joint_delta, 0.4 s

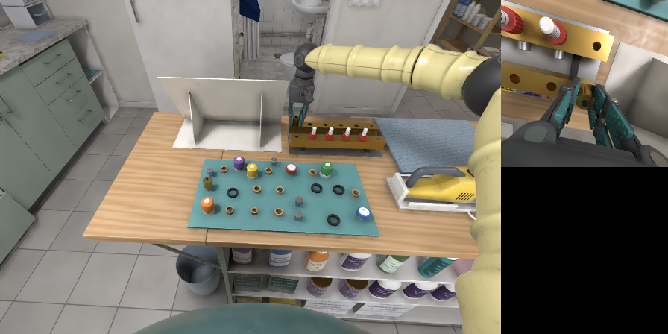R joints 104 33 65 75 -73 -76 45, 908 -210 80, 0 3 -100, 14 99 2, 26. Torso joints 651. Base. Camera 131 -4 621, 70 -3 -72, -4 -100 0

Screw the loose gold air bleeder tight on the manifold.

R502499496498505500530510 B500500500
